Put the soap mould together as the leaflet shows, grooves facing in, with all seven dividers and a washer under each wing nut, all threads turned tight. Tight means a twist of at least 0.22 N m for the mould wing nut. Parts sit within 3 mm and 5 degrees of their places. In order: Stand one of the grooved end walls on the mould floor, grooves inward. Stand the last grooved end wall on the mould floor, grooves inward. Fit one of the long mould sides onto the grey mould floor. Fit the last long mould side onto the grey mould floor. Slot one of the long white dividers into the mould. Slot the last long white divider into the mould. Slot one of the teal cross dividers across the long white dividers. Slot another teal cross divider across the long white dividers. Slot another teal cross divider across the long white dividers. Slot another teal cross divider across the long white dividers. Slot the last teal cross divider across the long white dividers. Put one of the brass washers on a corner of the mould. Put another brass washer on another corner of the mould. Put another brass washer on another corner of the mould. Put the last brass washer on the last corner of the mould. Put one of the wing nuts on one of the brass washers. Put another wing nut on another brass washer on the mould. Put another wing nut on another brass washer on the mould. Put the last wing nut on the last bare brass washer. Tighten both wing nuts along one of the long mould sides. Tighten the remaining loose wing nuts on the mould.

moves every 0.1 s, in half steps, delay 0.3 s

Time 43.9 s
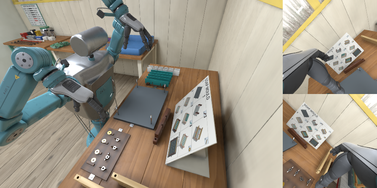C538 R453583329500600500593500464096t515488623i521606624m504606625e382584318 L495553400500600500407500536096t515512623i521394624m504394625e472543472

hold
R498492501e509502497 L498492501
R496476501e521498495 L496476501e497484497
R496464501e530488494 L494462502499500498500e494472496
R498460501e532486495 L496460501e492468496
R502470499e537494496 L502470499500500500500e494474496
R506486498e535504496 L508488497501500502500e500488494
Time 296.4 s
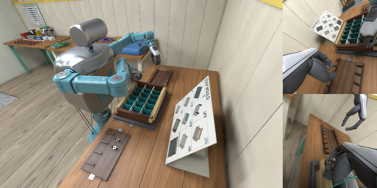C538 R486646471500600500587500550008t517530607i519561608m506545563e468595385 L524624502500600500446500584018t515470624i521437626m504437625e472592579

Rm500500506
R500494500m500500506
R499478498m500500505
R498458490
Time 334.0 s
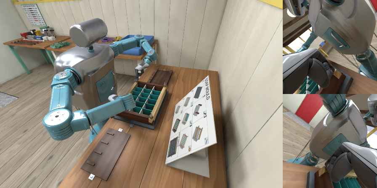C538 R452642395479594527443466575000t521543581i518545624m506544574e421596329 L487642475475594477569534563000t521456580i517452624m506457575e493595564

R511490517i499504501 L503500469
R505472507i499506502 L495500470
R521470488i499505501 L484500474i499496501
R549486471i500499500e522488509 L476500481i499495502
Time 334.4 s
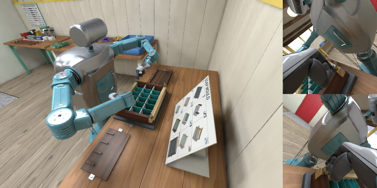C538 R452641400479594527443466575000t521544580i517551625m506544574e423596330 L489642471475594477569534563000t521456580i518455624m506457575e497595560

R548512474i501495499 L474502493
R525530486i500497499 L474502505
R497528493i501496499 L481488507i499495501
R484514487 L491472504e496484506
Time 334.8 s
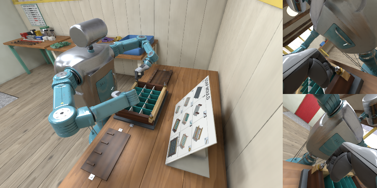C538 R459638396479594527443466574000t521544580i516552626m506544574e427595331 L486642467475594477569534564000t521456580i517454624m506457575e498595558

R478502487 L508472522
R467500491 L522486552i499493502
R466498500 L522510552i500502500
R467498510 L510530526i501504499
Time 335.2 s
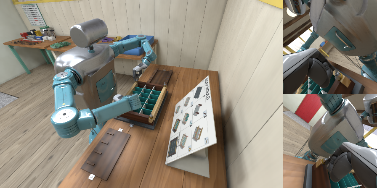C538 R458642394480594527443466575000t521544580i517548625m506544574e425597330 L484638469475594477569534563000t521456580i517449625m506457575e496593561

R477500517i499503501 L508530499i501504499
R483500523 L514514486i501503499
R495502527i499505502e510496505 L516500479
R505502526i499506502 L512498470i500501500
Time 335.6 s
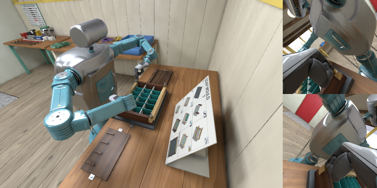C538 R452642395479594527443466575000t521544580i518544623m506544574e421597328 L487642475475594476569535563000t521456580i517451625m506457575e493595564

R510490515i499506502 L504498466i500501500
R506472504 L494500468i499499500
R522470490 L485498476i499496501
R548486474 L477500483i498495502
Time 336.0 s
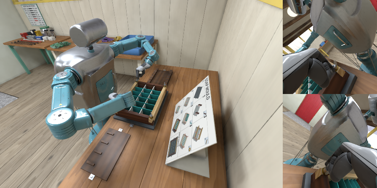C538 R452641400479594527443466575000t521544580i517547624m506544574e423596330 L489642471475594477569534563000t521456580i518456623m506457575e497595560

R548512474i500499500e526502512 L474502493
R525530486i500497499e515508507 L474502504i498494502
R499528492e497508499 L479488508i498494502
R484514487 L489472504i498494502
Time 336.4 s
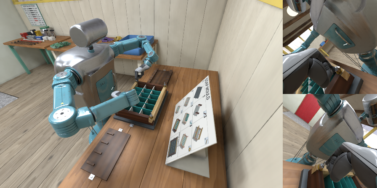C538 R459639396479594527443466574000t521544580i517551625m506544574e427595331 L486642467475594477569534563000t521456580i518455623m506457575e498595558

R475502486i500499500 L506472521i498494502
R469498492 L522486552
R468498501 L522510552i500502500
R469500509 L510530526i501503499e489502511
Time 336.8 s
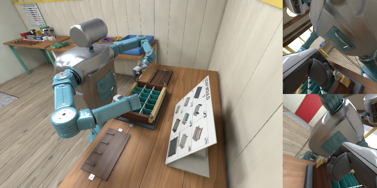C538 R458642394480594527443466575000t521544580i517548625m506544574e424596330 L484638469475594477569534563000t521456580i517449626m506457575e496594561

R477500517 L508528499
R483500523 L516512485
R493500528 L516502479i500501500
R505502526 L513500472i499499500
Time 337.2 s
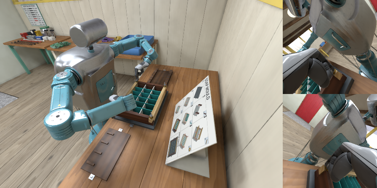C538 R452642395480594527443466575000t521544580i518544623m506544574e421597329 L487642475475594476569535563000t521456580i517451625m506457575e493594564

R510490515i499504501 L503500467i499499500
R506474504i499505502e508484504 L492498469i499497501
R522472490e513482506 L484498474i499498501
R550484475i499505502e523490511 L476498481i499494502
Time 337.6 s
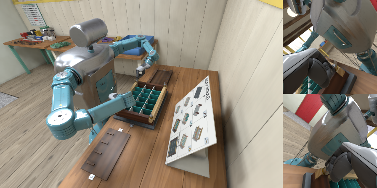C538 R452642400479594527443466575000t521544580i518545624m506544574e423597330 L489642471475594477569534563000t521456580i518455623m506457575e497595560

R550510473i500503501e526504512 L474502493i499495502
R524530485i500499500 L474502505i499494502
R497528493 L481490507
R485512489 L491472504i499496501
